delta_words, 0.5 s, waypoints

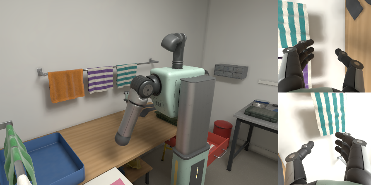R 76 472 1586, -76 -33 56, 27 -94 -19, 59, tips 0 -39 145, 23 37 146, 0 38 146, -23 38 146. L -107 505 1453, -28 20 94, 3 98 -19, 59, tips 0 39 145, 23 -38 147, 0 -38 146, -23 -38 146. Base. Camera 1550, 0 30 95, 100 -1 0

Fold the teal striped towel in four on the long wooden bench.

R left 27 up 2 away 24 tipaway 8 tipleft 10 open 1t500500500i500500500m500500500r500500500 L left 9 up 25 away 17 tipaway 32 ccw 8 tipleft 13 open 1t500500500i500500500m500500500r500500500 B500500500
